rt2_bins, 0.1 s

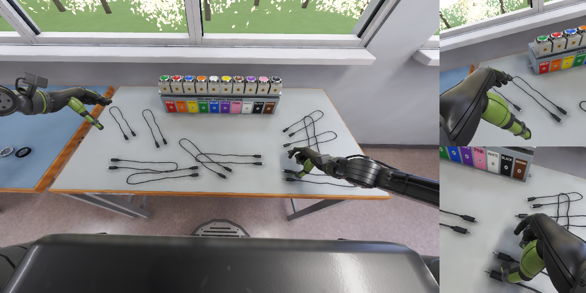R 369 -279 28, 2 42 -91, 100 -9 -2, 40, tips 15 9 116, 15 84 117, 7 44 74, -10 40 66, -22 39 60. L 466 412 201, 15 -40 -90, -98 -18 -8, 96, tips 15 12 123, 21 -106 124, 4 -106 125, -13 -107 122, -28 -104 102. Base. Head 1 56. Camera 93 2 555, 56 1 -83, 2 -100 0

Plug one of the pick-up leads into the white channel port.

0 128 128 126 128 128 128 147 128 128 128 128 128 128 128 128 128 128 128 128 128 128 128 128 128 128 128 128 128 0 128 128 128 128 128 128 128 128 128 128 128 128 128 128 128 128 128 128 128 128
